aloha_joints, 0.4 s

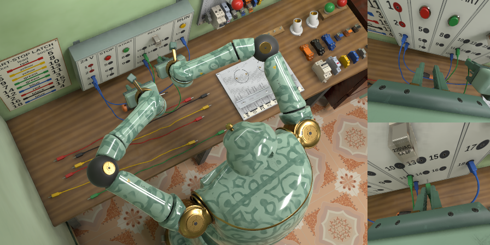R joints 124 13 -117 95 -138 80 -104, 633 -62 991, 67 -11 -73, -15 -99 0, 11. L joints 131 32 -115 113 -135 71 -116, 590 104 1042, 69 -10 -72, -14 -99 0, 23. Torso joints 257. Base. Camera 17 493 2606, 21 -27 -94, -60 -79 10
[2.291, 0.551, -2.012, 1.975, -2.358, 1.236, -2.018, 0.21, 2.156, 0.235, -2.046, 1.650, -2.406, 1.402, -1.820, 0.10, 0.257, 0.000, 0.000, 0.000]

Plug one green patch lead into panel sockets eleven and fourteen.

[2.291, 0.551, -2.012, 1.975, -2.358, 1.236, -2.018, 0.21, 2.157, 0.235, -2.046, 1.650, -2.406, 1.402, -1.821, 0.00, 0.257, 0.000, 0.000, 0.000]
